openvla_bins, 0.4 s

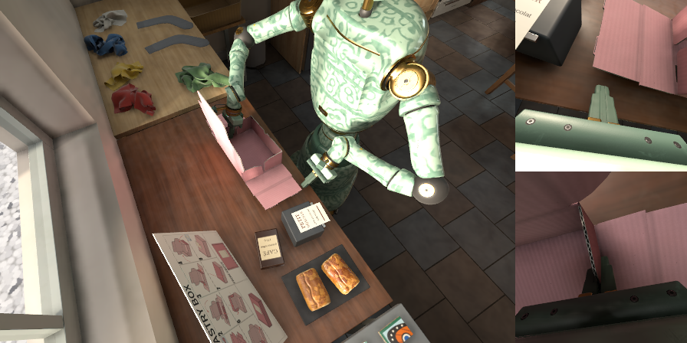R -126 -167 1186, -17 71 69, -48 -67 57, 3. L 188 50 1024, -57 65 50, -49 -76 43, 0. Base. Camera 950, -4 -51 -86

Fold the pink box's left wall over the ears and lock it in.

128 128 128 128 128 128 0 127 129 128 128 128 128 1 128 128 128
